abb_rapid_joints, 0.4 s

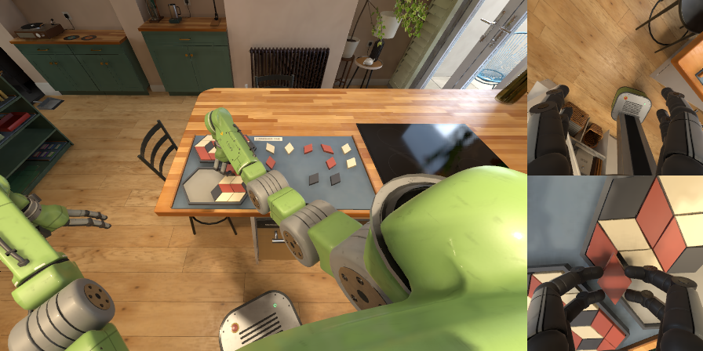R joints -8 41 15 47 133 130 18, 654 -120 51, 0 -1 -100, -54 84 0, 26, tips 19 -22 131, 18 20 131, -18 20 131, -18 -22 131. L joints 23 0 83 33 67 -156 151, 508 382 153, 0 0 -100, 29 -96 0, 126, tips 18 74 147, 18 -74 147, -18 -74 147, -18 74 147. Torso joints 801. Base. Head -25 53. Camera 103 -29 710, 55 -25 -80, -42 -91 0
T_ROB_R: MoveAbsJ [-7.7,41.3,15.2,47.0,132.5,130.4,18.0], vmax, fine, tool0;
T_ROB_R: g_MoveTo 25.5;
T_ROB_R: Set_thumb [18.8,-21.7,130.6];
T_ROB_R: Set_index [18.4,19.8,130.7];
T_ROB_R: Set_middle [-18.4,20.4,131.0];
T_ROB_R: Set_ring [-18.4,-22.2,131.3];
T_ROB_L: MoveAbsJ [23.4,0.2,83.0,32.9,67.2,-156.2,150.9], vmax, fine, tool0;
T_ROB_L: g_MoveTo 126.1;
T_ROB_L: Set_thumb [18.4,74.0,146.6];
T_ROB_L: Set_index [18.4,-74.1,146.5];
T_ROB_L: Set_middle [-18.4,-74.1,146.5];
T_ROB_L: Set_ring [-18.4,74.1,146.5];
Set_torso [801.1];
Set_base [0.0,0.0,0.0];
Set_head [-24.7,52.6];

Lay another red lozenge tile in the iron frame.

T_ROB_R: MoveAbsJ [-8.8,42.9,13.5,45.8,134.6,127.8,18.4], vmax, fine, tool0;
T_ROB_R: g_MoveTo 10.9;
T_ROB_R: Set_thumb [18.7,-16.9,127.8];
T_ROB_R: Set_index [18.4,10.8,126.7];
T_ROB_R: Set_middle [-18.4,11.3,126.9];
T_ROB_R: Set_ring [-18.4,-11.2,126.4];
T_ROB_L: MoveAbsJ [23.4,0.2,83.0,32.8,67.3,-156.3,150.8], vmax, fine, tool0;
Set_base [0.1,0.1,0.0];
